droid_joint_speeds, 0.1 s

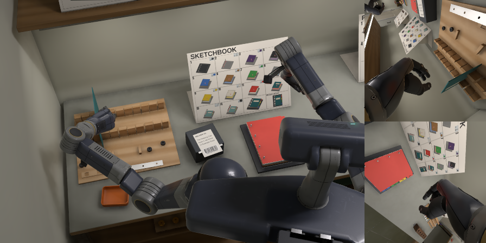R joints -23 90 -44 25 22 -99 -15, 621 19 290, -10 -65 -75, 73 47 -50, 9, tips 15 30 124, 15 64 126, 6 44 74, -10 40 66, -21 39 60. L joints 78 55 -5 53 67 -91 -148, 413 710 221, 73 49 -47, -49 86 12, 11, tips 15 -34 125, 24 -61 125, 7 -60 125, -10 -40 66, -21 -39 60. Torso joints 602. Base. Camera -494 141 1422, 61 18 -77, 23 -97 -4

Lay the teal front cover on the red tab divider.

[0.00, 0.00, 0.00, -0.01, 0.00, 0.01, -0.01, 0.91, 0.000, 0.000, 0.000, 0.000, 0.000, 0.000, 0.000, 0.000, 0.000, 0.000, 0.000, 0.000, 0.000, 0.000, 0.000, -0.08, 0.40, 0.06, -1.02, 0.04, 0.27, -0.44, 0.88, 0.000, 0.000, 0.000, 0.000, 0.000, 0.000, 0.000, 0.000, 0.000, 0.000, 0.000, 0.000, 0.000, 0.000, 0.000, 0.000, 0.000, 0.000, 0.00]
